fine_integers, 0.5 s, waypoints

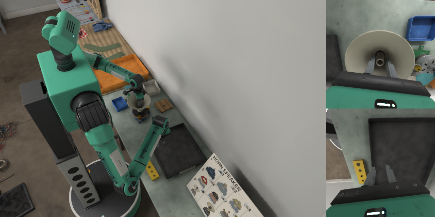R 409 -213 932, 0 0 -100, 99 11 0, 31. L 428 149 944, 0 0 -100, 12 99 0, 31. Base. Camera 32 -954 2183, 31 59 -75, 88 -47 0
40902,-21337,93206,-20903,-23402,-23,3080,42800,14881,94424,-1890,-31315,2,3086,0,0,0

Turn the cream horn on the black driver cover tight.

40898,-21327,93202,-20907,-23410,-10,3080,42764,14813,94401,14983,-27618,32,3086,16,8,0
